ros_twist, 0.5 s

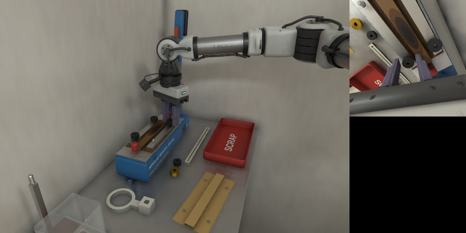R 826 -59 97, 0 0 -100, 100 -1 0, 34. Base. Camera 345 405 428, 64 -64 -43, -71 -71 0

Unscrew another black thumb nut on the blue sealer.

twist: {linear: {x: 0.000, y: 0.001, z: 0.000}, angular: {x: 0.00, y: 0.00, z: -0.56}}
gripper: {position: 0.014}
cmd_vel: {linear: {x: 0.000, y: 0.000}, angular: {z: 0.000}}
